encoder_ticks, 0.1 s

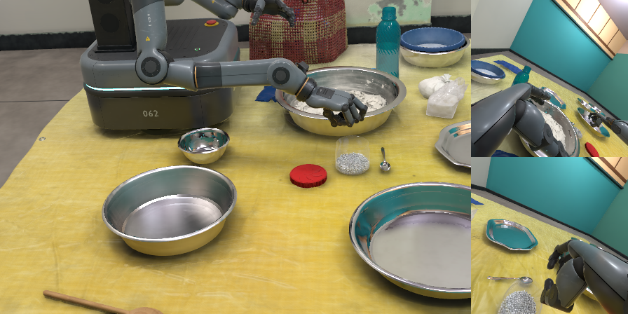R joints -4 24 0 95 7 -36 37, 590 -406 143, 37 11 -92, 87 -39 30, 8, tips 18 29 107, 26 64 109, 6 44 75, -13 40 67. L joints -41 46 -23 128 -32 14 123, 348 110 265, 17 -93 -32, -98 -15 -10, 96, tips 17 13 122, 29 -106 124, 6 -107 125, -18 -107 121. Torso joints 10. Camera 574 -1864 892, -17 85 -49, 99 14 -9
2006,2316,2043,3131,2127,1634,2466,8,18,29,107,26,64,109,6,44,75,-13,40,67,1582,2572,1790,3505,1679,2203,3452,96,17,13,122,29,-106,124,6,-107,125,-18,-107,121,10

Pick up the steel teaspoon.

2066,2306,2004,3055,2053,1654,2438,9,18,29,108,25,65,109,6,44,74,-13,40,67,1582,2572,1790,3505,1679,2203,3452,96,17,13,122,29,-106,124,6,-107,125,-18,-107,121,10
